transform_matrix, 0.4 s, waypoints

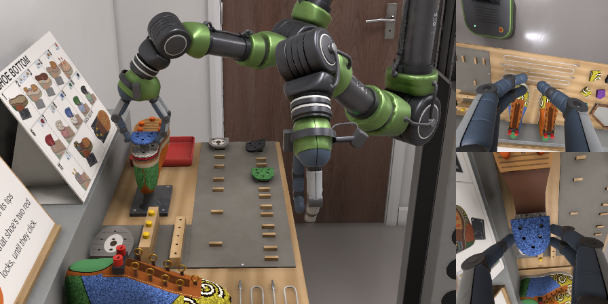R 614 72 196, 0 -1 -100, -100 1 0, 53, tips 0 -36 145, 12 35 147, -12 34 147. L 301 488 241, 0 0 -100, -4 100 0, 15, tips 0 17 146, 12 -16 146, -12 -16 146. Base. Camera 424 1307 710, 0 -91 -41, -100 0 -1
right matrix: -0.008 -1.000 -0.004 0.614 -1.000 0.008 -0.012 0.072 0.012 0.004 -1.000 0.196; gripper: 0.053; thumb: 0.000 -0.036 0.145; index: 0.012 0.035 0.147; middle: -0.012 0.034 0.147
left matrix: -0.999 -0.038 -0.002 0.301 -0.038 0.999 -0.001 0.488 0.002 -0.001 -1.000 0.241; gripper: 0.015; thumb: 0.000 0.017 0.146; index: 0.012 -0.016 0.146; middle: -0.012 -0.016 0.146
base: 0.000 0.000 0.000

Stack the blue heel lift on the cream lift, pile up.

right matrix: -0.016 -1.000 -0.011 0.614 -0.999 0.017 -0.031 0.073 0.032 0.010 -0.999 0.190; gripper: 0.038; thumb: 0.000 -0.031 0.145; index: 0.012 0.031 0.146; middle: -0.012 0.031 0.147
left gripper: 0.016; thumb: 0.000 0.016 0.146; middle: -0.012 -0.015 0.146
